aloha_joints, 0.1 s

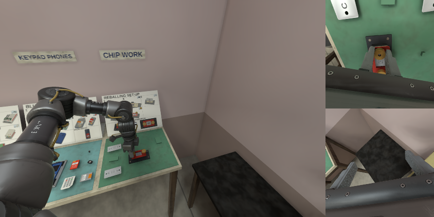R joints 95 87 -66 133 -68 -3 -48, 479 -416 293, 71 25 -66, 19 -97 -16, 110. L joints 102 52 -119 108 -69 1 78, 480 385 46, 1 0 -100, 92 39 1, 24. Torso joints 693. Base. Camera 133 38 611, 79 35 -50, 41 -91 0
[1.779, 0.902, -2.070, 1.877, -1.212, 0.017, 1.353, 0.22, 1.662, 1.510, -1.158, 2.315, -1.187, -0.055, -0.842, 1.00, 0.693, 0.000, 0.000, 0.000]

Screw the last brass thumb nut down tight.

[1.791, 0.898, -2.089, 1.891, -1.197, 0.019, 0.826, 0.16, 1.661, 1.515, -1.158, 2.315, -1.184, -0.053, -0.845, 1.00, 0.692, 0.000, 0.000, -0.001]
